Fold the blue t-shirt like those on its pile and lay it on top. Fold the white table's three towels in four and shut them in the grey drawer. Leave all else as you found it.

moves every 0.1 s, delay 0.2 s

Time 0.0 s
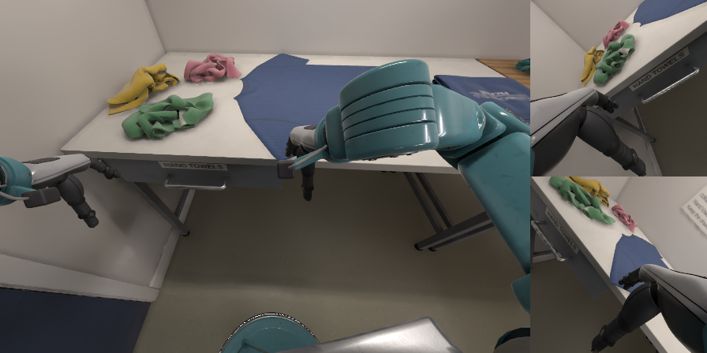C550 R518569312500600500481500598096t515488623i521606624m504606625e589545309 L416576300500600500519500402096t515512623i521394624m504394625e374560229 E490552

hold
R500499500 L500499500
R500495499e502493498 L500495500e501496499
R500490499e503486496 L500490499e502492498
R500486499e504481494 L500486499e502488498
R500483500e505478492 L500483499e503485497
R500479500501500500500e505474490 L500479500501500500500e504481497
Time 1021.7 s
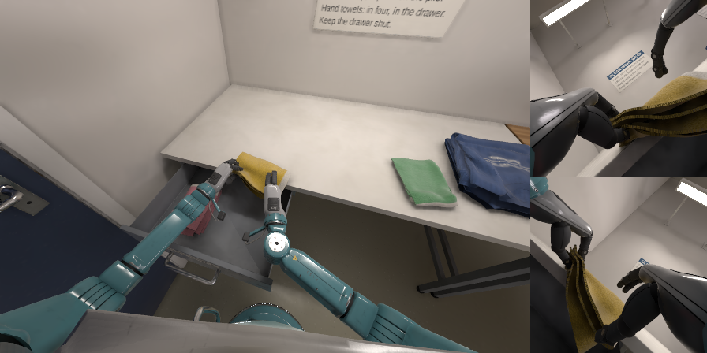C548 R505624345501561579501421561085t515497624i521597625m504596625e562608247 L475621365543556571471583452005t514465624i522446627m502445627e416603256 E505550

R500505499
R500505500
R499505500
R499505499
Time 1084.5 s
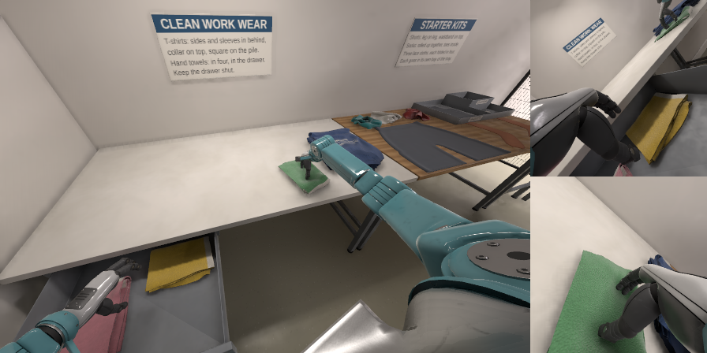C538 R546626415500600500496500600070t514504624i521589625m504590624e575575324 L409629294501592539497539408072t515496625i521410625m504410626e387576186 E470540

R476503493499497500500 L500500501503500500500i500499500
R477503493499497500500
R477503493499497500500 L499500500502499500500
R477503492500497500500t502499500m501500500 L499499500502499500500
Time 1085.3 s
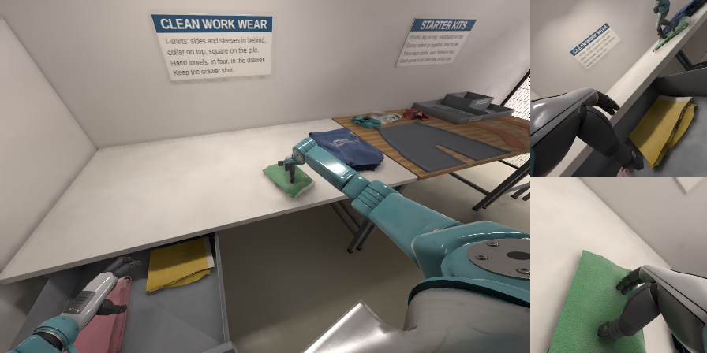C538 R526626409500600501487499599070t514504624i521590625m504590625e569578323 L409628295501589545498545411090t515506625i521401625m504401625e389579184 E470540

R477503492500493500500t502499500 L500500501503500500500
R477503491499493500500m500499501
R476503490499492500500 L499500501502499500500
R477503491500492500500 L499500501502499500500
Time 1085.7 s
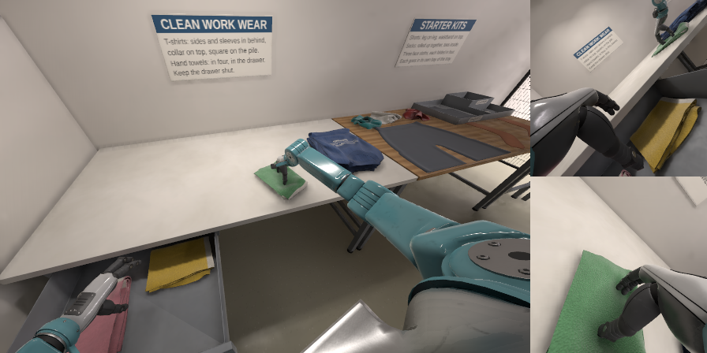C538 R517626406500600501478499598070t515504624i521589625m504589625e566578324 L409629295501587548499548413090t515506625i521401625m504401625e390581183 E470540

R478503491500493500500t502500500 L500501501502500500500
R478503490499493501500i500500501 L500500501503500500500
R477503490499493501500
R477503490499493500500 L499500501502500500500
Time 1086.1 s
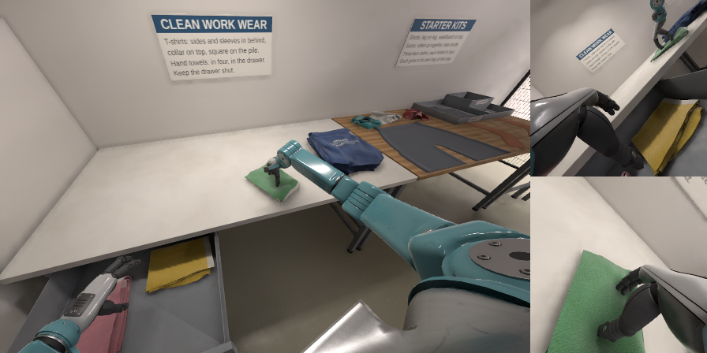C538 R508626403500600501468499595070t515504624i521589625m504589626e563579324 L409629296500586551499551414090t515506625i521401625m504401625e392583182 E470540

R477503489500492500500 L499500501502500500500
R478503489500492500500i501500499m500500499 L499501501502500500500
R478503489499493500500 L499500501503500500500
R478503490499493500500m500501499 L500500501
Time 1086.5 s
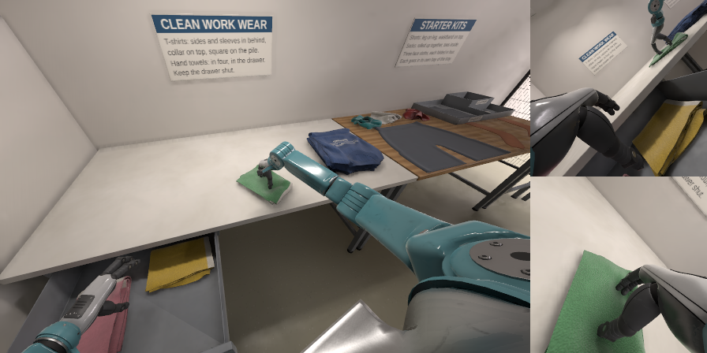C538 R499626398500600501458499591070t515504624i521589626m504589626e560580323 L409629296500584554499554416090t515506625i521401625m504401625e394584181 E470540

R478503490499493500500 L500501501502499500500
R478503489500492500500i500501500 L499500502503499500500
R478503489500492500500
R478502489499493500500 L499500501502500500500
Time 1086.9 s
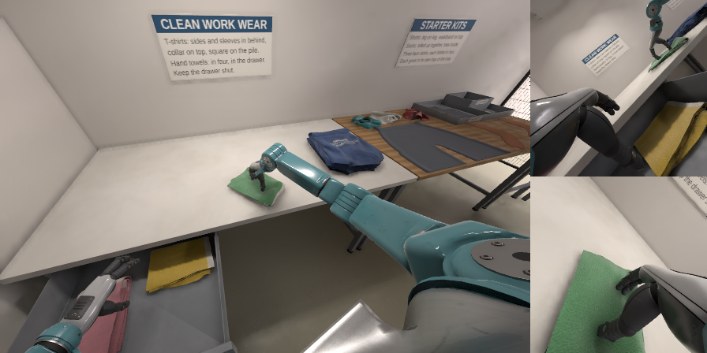C538 R490626394500600500449500586070t515504624i521589625m504589625e556580323 L408629296500582557500557418090t515506625i521401625m504401625e396587180 E470540

R478503489499493500500t501500500m501501501 L500501501502500500500
R478503489500493500500 L500501501502500500500
R478502489500493500500 L500500501503500500500
R479503489499493500500m500500501 L499500501
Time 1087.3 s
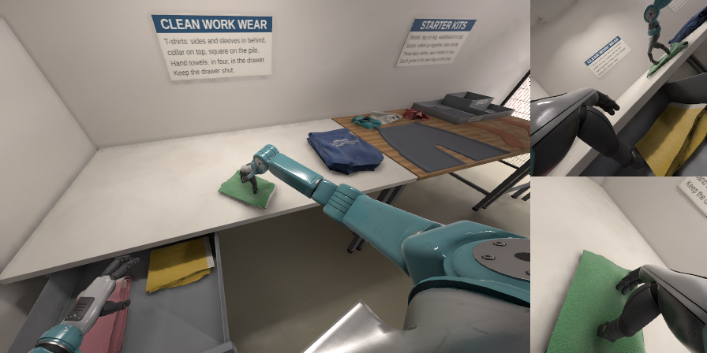C538 R482626390500600500440500580071t515504624i521589625m504590625e552580323 L408629297500580559500559420090t515506625i521401625m504401625e398589179 E470540

R479503489499493500500 L499500501502499500500
R479503489500493500500 L500500501502499500500
R478503489500492500500 L500500501502500500500
R478503489499493500500 L499500501502500500500
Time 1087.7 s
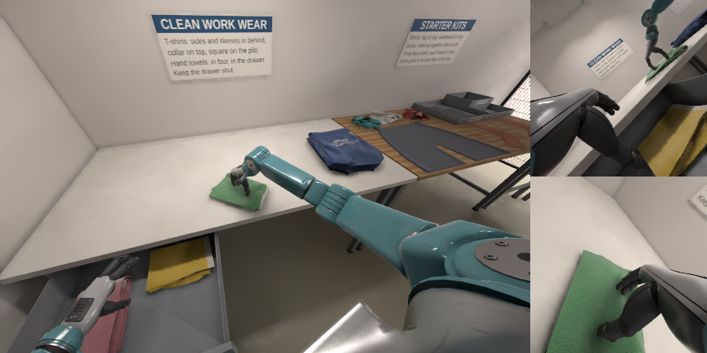C538 R473626386500600500433500574071t515504624i521589625m504589626e547580323 L408628297499578562500562422090t515506625i521401625m504401625e400591178 E470540

R478503489499493500500 L499501501502499500500
R478503489500493500500t501501500m500500499 L500501501502499500500
R478503489500493500500 L500500501502500500500
R478503489499493500500 L500500501502500500500
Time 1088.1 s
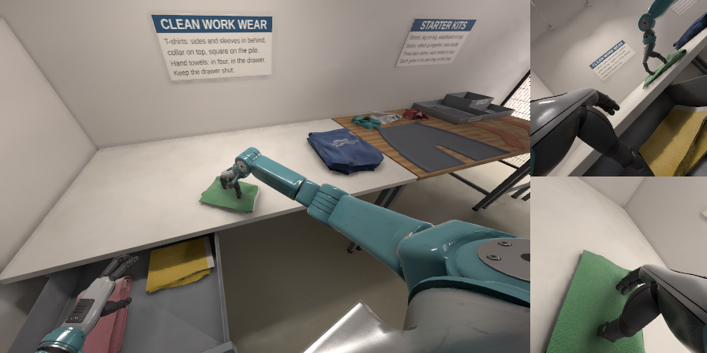C538 R464626381500600500425500566071t515504624i521589625m504589626e541580323 L408628298499576565501565424090t515506625i521401625m504401625e402593178 E470540

R478502488499493500500m500501500 L499500501503499500500
R479502488500493500500
R479502488500493500500 L500500501502500500500
R478503488500493500500t500501501 L500500501502500500500
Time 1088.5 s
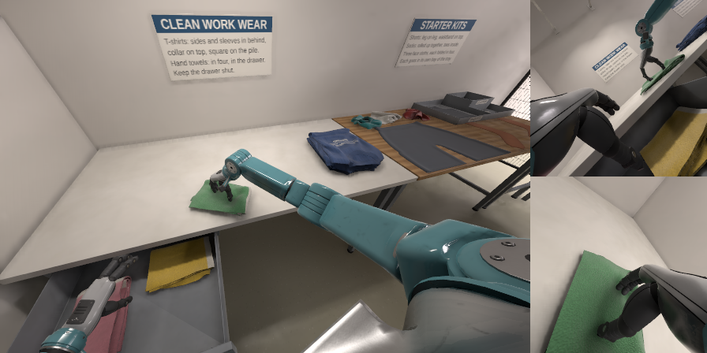C538 R455626377500600500419500559070t515504624i521589625m504589625e534578322 L408628298498574567501567426090t515506625i521401625m504401625e405595177 E470540

R479503488500493500500m500501501 L500501501502499500500
R479502488499493500500 L499500501502499500500
R479502488499493500500t501501500 L499500501502500500500
R479503488500493500500i500498500m500499500 L500501501502500500500
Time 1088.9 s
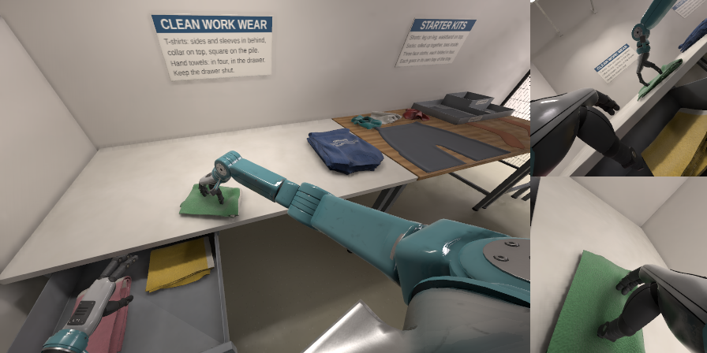C538 R447626372500600501414500550071t514504625i521589625m504590625e528577320 L408628298498572569502569428090t515506625i521401625m504401625e408597177 E470540

R480503488500493500500t501506500i500494500m500497500 L500501501502500500500
R481503487500493500500t501511500i500491500m500495499 L500500501502499500500
R480502487500493500500t501510500i500493500 L499500501502499500500
R480502487499493500500t501506500m500497500 L499500501502500500500
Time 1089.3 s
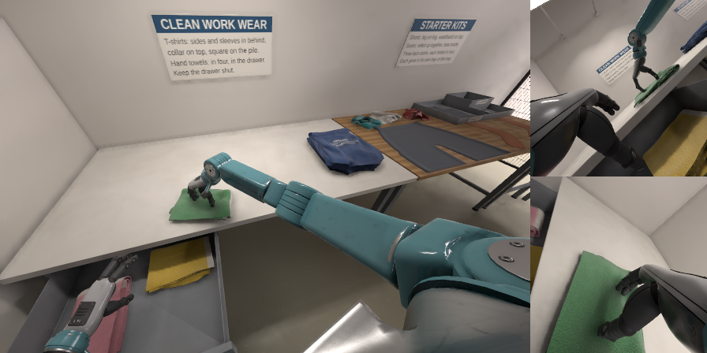C538 R439626368500600500409500542069t515504625i521587625m504588625e520574318 L408628299498570571502571430090t515506625i521401625m504401625e410598177 E470540

R481503486499493500500t501504500i500497500m500497501 L499500501502500500500
R482503486500493500500t501502500e484489496 L500501501503499500500
R482503486500495500500e485488496 L500501501
R483502485500496500500i500498500m500499500e485489494 L500501502502500500500
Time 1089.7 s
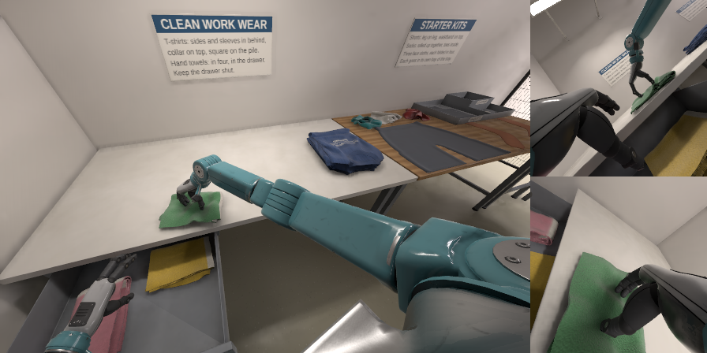C538 R430626362500600500405500532055t514511625i521581625m504582625e513570316 L407628299497568574502574432090t515506625i521401625m504401625e413600177 E470540

R483502484500497500500e486492492 L499500502502500500500
R484503483499497500500t501501500e487494492 L499500502502500500500
R484503482499497500500e488495492 L499500502503500500500
R485502481500497500500e489496492
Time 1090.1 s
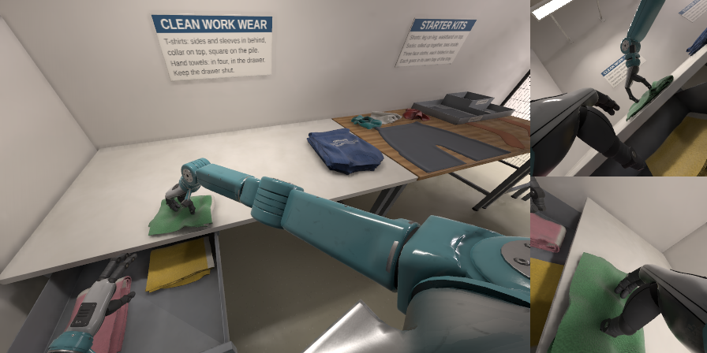C538 R423626356500600501404500526053t514511625i521579625m504580625e507565313 L407628300497565576503576435090t515506625i521401625m504401625e415602178 E470540

R485502480500498500500e490496491 L500501501502500500500
R487502482500498500500e491497492 L499501501502500500500
R490503486499498500500e493499494
R493503491e496498495 L500500501501500500500
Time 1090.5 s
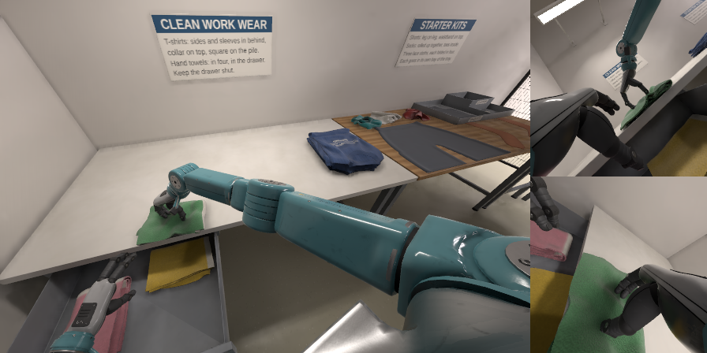C538 R417626348500600501403500523054t514511625i521579625m504580625e502563310 L407628300497563578502578437090t515506625i521401625m504401625e418603179 E470540

R497502495e498500498 L500500501
hold
Rt501501500
hold
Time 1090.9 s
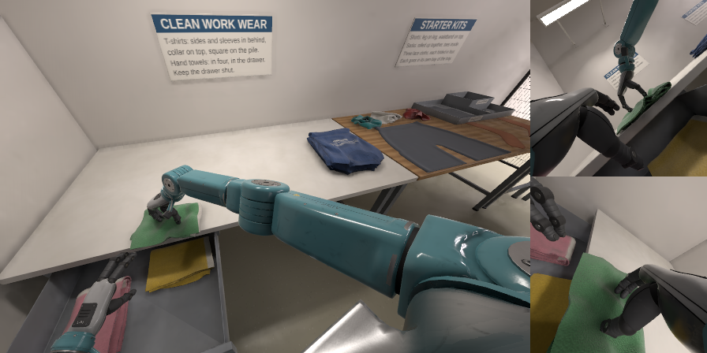C538 R415625345500600500402500522054t514511625i521579625m504580625e500562308 L407628301497562579502579438090t515506625i521401625m504401625e419604179 E470540

E502500
E519505
E548513
E580523
E601529
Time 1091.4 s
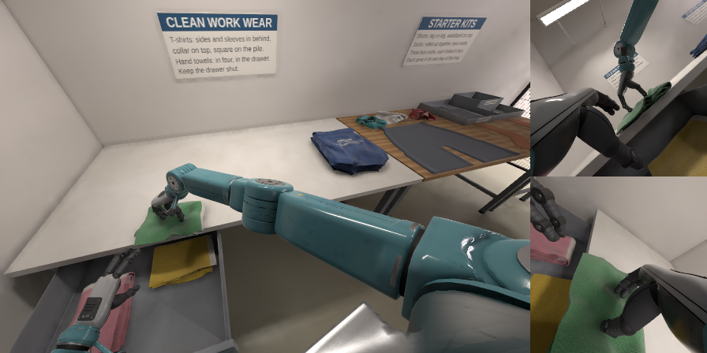C539 R420625349500600500403500526054t514511624i521579625m504580625e503562308 L410628305500562579500579438090t515506625i521401625m504401625e417604183 E472541

E605530
E589526
E558517
hold
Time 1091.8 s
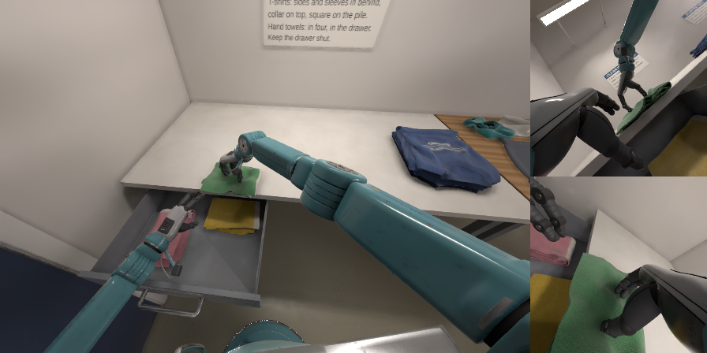C546 R475623374500600500422500563054t514511624i521579625m504580625e535559303 L448625338532562572475579444090t515506625i521401625m504401625e404601223 E497548

hold
hold
hold
hold
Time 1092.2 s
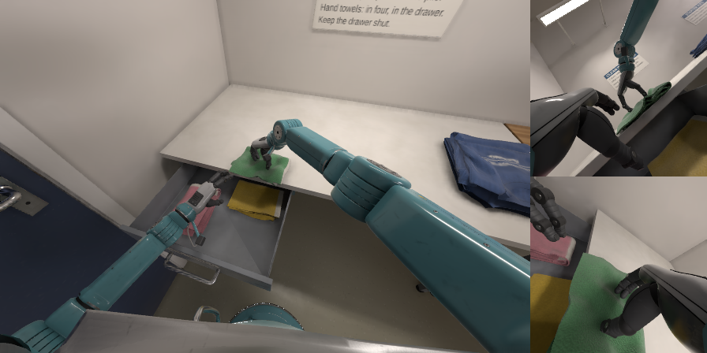C548 R496622377500600500432500574054t514511624i521579625m504580625e545559298 L464625345542562566467579448090t515506625i521401625m504401625e404601238 E505550

hold
R499502498500499500500
R499503496
R499503495500499500500
R498502494t501501500
R498502493499498500500e510501501
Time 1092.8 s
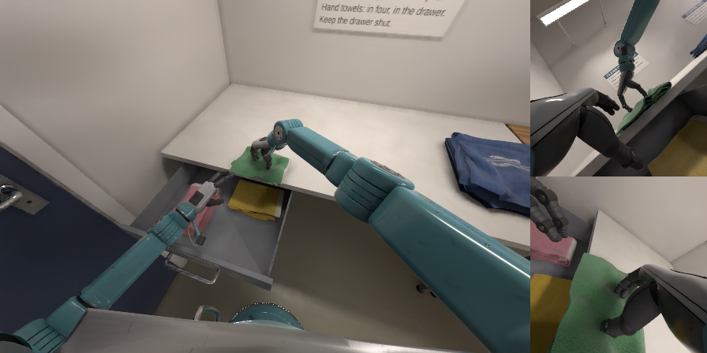C548 R496622376500600501432499573054t514511624i521579625m504580625e547560298 L465625345543562566467579448090t515506625i521401625m504401625e404601239 E505550

R498503493e510499502
R498502493500498500500e510500501
R498502492e510501501
R498502492499499500500e508500501
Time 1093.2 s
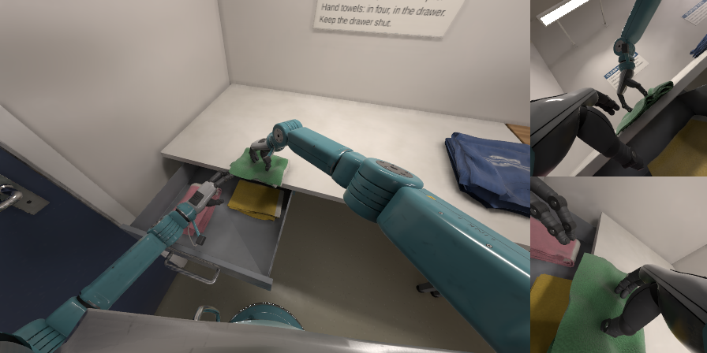C548 R495622374500600501430500572053t514512624i521579625m504580625e551560298 L465625345543562566467579448090t515506625i521401625m504401625e404601239 E505550

R498502493499498500500e507500501
R498502495e506500501
R499502496e504499501
Re502499500
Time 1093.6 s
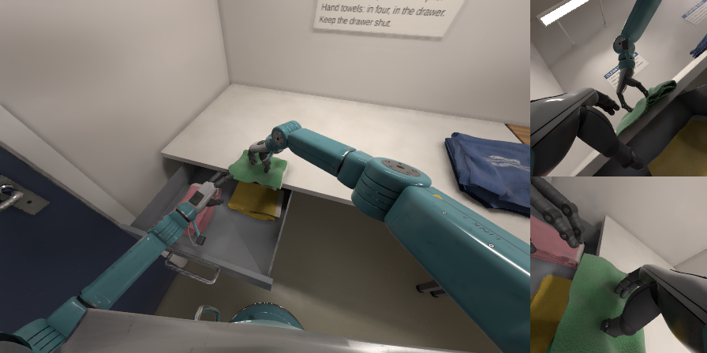C548 R494622371500600501428500570053t514512624i521579625m504580625e554560299 L465625345543562566467579448090t515506625i521401625m504401625e404601239 E505550

hold
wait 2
Rt501500500i500501500 L501501502
Rt501496500i500505500m500505500 L502503505501500499500
Rt501491500i500511500m500510500 L503505508
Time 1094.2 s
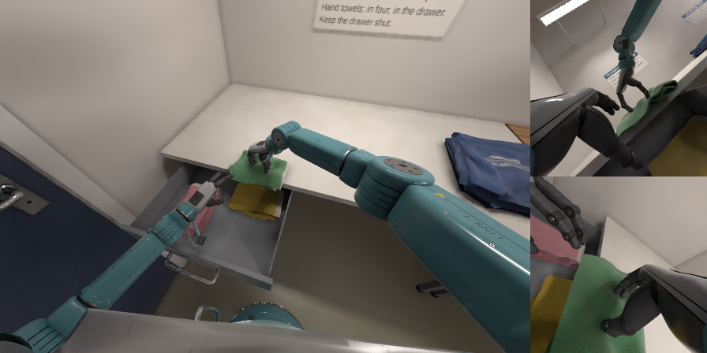C548 R494622370500600501428500570053t514512624i521579625m504580625e555559299 L465625345543562566466579448090t515506625i521401625m504401625e404601239 E505550

Rt501490500i500512500m500512500 L504505511502500499500
Rt501490500i501511500m500511500 L504506512502500499500
Rt501493500i501507500m501508501 L504506512502500498500
R500502499t500494500i501505500 L504506511502500498500
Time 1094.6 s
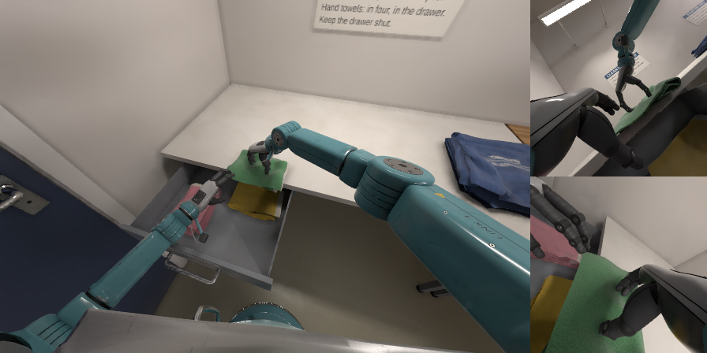C548 R494622370500600500428500570067t515506624i521588625m504588625e556559299 L466626348543560567467580450090t515506625i521401625m504401625e407602241 E505550

L504506511502500499500
Rt500495499 L503506511502500499500
Rt500502500i500499500m499500500 L504506511
Rt500511501i500493501m500496500 L503505509501500499500
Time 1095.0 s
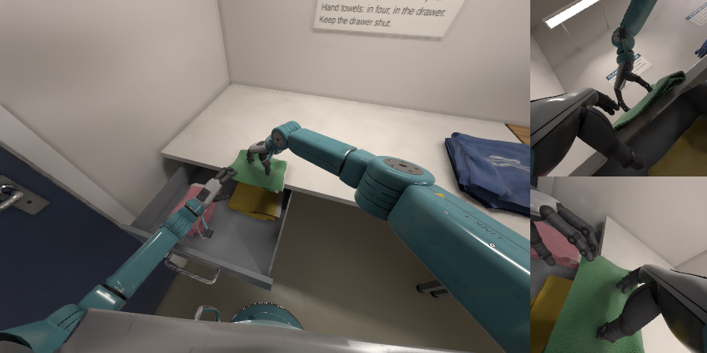C548 R494622370500600500428500570078t515501625i521594626m505594626e556559299 L467629353545557569469582452090t515506625i521401625m504401625e413604245 E505550

Rt501519500i499488500m500494499 L502503507
hold
Rt501511499m500496500 L501501501
Rt500506499i500494500m500494500
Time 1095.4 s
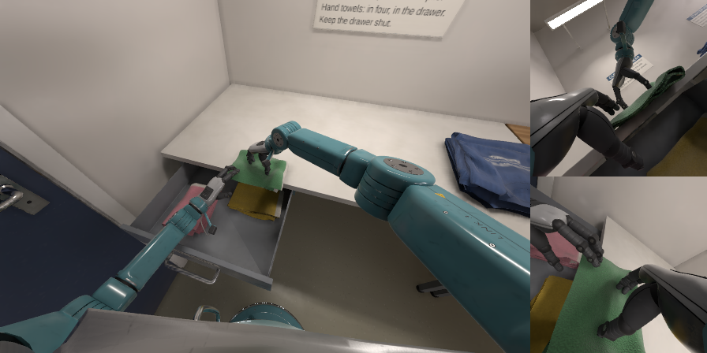C548 R494622370500600500428500570068t515507625i521590626m504591625e556559299 L469631357546555570470584454090t515506625i521401625m504401625e416605249 E505550

Rt500503499m500493500
Rt500501500
Ri500497499m500495500
hold
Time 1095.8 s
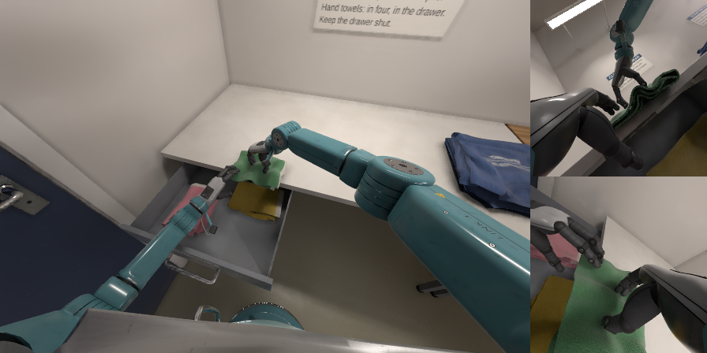C548 R494622370500600500428500570051t516517624i521582626m504584625e556559299 L469631357546555570470584454090t515506625i521401625m504401625e417605249 E505550

Rm500497500
hold
Rt499500500
Rt499498500i500502501m500501500
R501503499500499500500t499488501i500510502m500510501
Rt500478500i500520501m500519501
R501502498499498500500t500476499i500521499m500521500
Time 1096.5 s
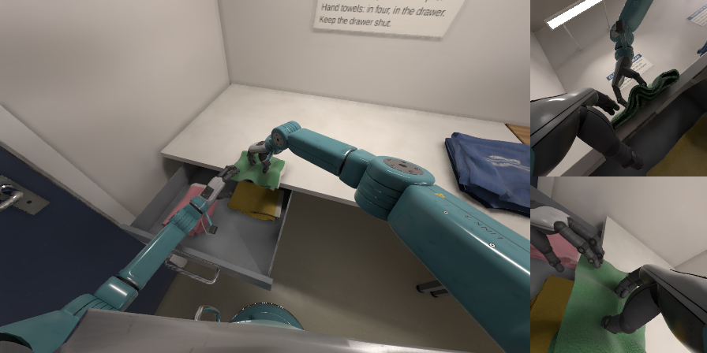C548 R494622370500600500428500570049t515516624i521580625m504580625e556559299 L469631357546555570470584454090t515506625i521401625m504401625e417605249 E505550

R501503498499498500500t500479497i501518497m500518499
R500503498500498500500t500484496i501512496m500513498
R500502498500498500500t500489496i501508497m500510498
R500502498500498500500t500492497
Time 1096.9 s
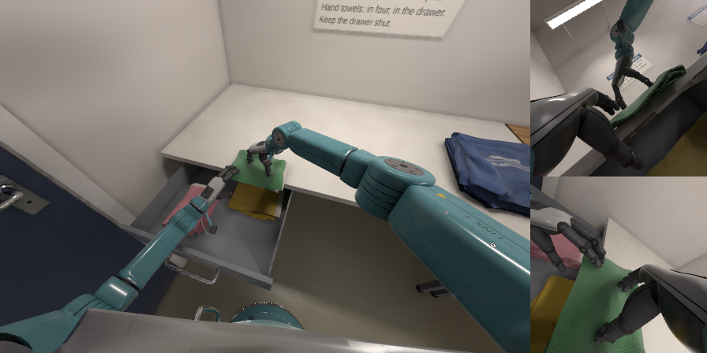C548 R494622370500600500427500568091t515495625i521601626m504600626e556560299 L469631357546555570470584454090t515506625i521401625m504401625e417605249 E505550

R501502498499498500500t500496499i500503499m500501500
R501502498499498500500t500515504i500490503m500491502
R500501498500498500500t501532505i499480505m500485502
R500501498500498500500t501540502i499475504m500483501
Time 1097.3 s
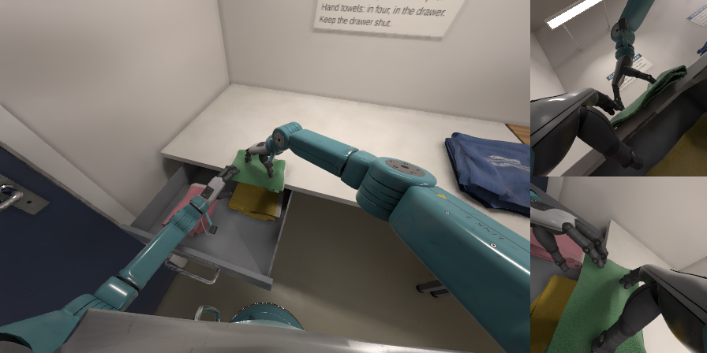C548 R494623369499600500425499566096t515486622i521608623m504607624e556560299 L469631357546555570470584454090t515506625i521401625m504401625e417605249 E505550

R501502499500498499500t501535500i499476503m500482499
R501503499t501516499i500487501
R501503499499499500500t500513495i500482496m500480498
Rt500503497i500489497m500485500
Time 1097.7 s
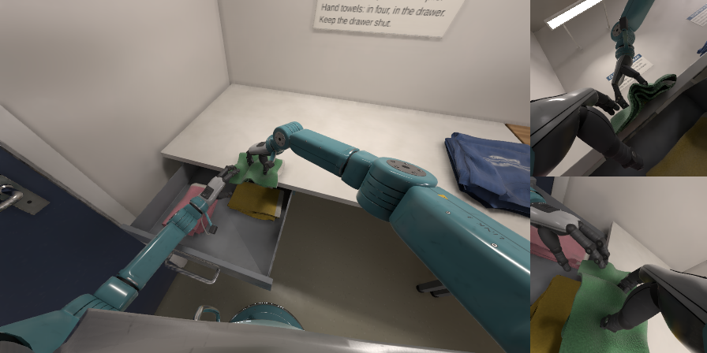C548 R494622369499600501423499564061t516515626i521589627m504592626e557560299 L469631357546555570470584454090t515506625i521401625m504401625e416605249 E505550

Rt500503498i500490497m500486500
Ri500494499m500491500
Rt500500501i501496500
Rt500499500i501498500m500496500
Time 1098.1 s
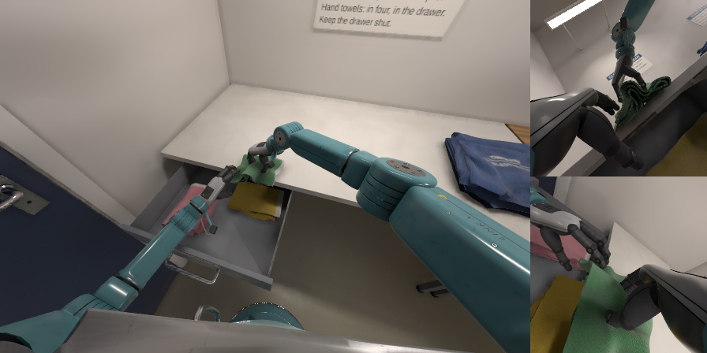C548 R494622368499600500422499563031t516527623i520573625m504572625e557560299 L469631357546555570470584454090t515506625i521401625m504401625e417605249 E505550

hold
Rm500497500
Rt500499500
Rt498489500i500508500m500508500
Rt496477501i500519501m500514501
Ri500519501m500515502
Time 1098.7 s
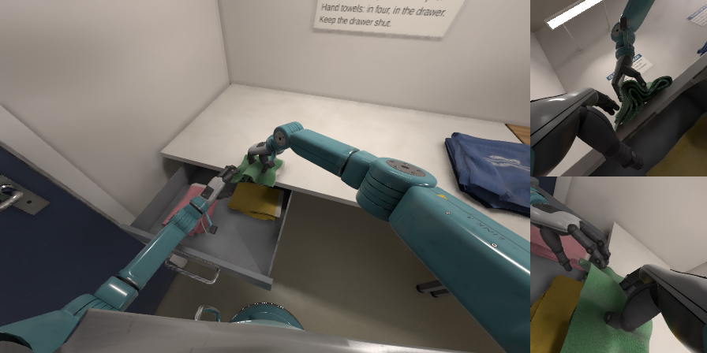C548 R494622368499600500422499563030t516524624i521571625m504568625e557560299 L469631357546555570470584454090t515506625i521401625m504401625e417605249 E505550

Rt497483500i500516500m500516501
Rt498491499i500511499m500515499
Rm500514499
hold
